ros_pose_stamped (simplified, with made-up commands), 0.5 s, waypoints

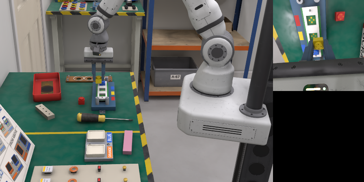R 506 -11 92, 1 0 -100, 96 27 1, 23. Base. Camera 135 1241 691, 15 -88 -45, -98 -19 4
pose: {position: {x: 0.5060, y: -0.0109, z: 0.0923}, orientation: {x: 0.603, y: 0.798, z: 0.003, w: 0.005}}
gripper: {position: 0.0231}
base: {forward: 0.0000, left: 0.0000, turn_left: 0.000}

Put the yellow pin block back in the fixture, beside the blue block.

pose: {position: {x: 0.4918, y: -0.0148, z: 0.0627}, orientation: {x: 0.603, y: 0.797, z: 0.002, w: 0.004}}
gripper: {position: 0.0178}
base: {forward: -0.0001, left: 0.0000, turn_left: 0.000}
